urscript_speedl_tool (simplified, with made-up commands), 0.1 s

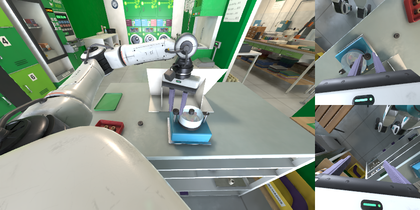R 466 183 -114, 0 100 0, -67 0 74, 128. L 84 317 356, 0 100 0, -88 0 47, 37. Base. Head 48 39. Camera 1321, 0 63 78, 100 0 0

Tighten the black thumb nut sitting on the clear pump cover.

right: speedl(in_tool([0.000, 0.000, 0.000, 0.00, 0.00, 0.00]), a=5)
right: rq_move(0)
left: speedl(in_tool([0.000, -0.001, 0.006, 0.00, 0.00, -2.07]), a=5)
left: rq_move(182)
set_base([0.000, 0.000, 0.00])
set_head([0.00, 0.00])
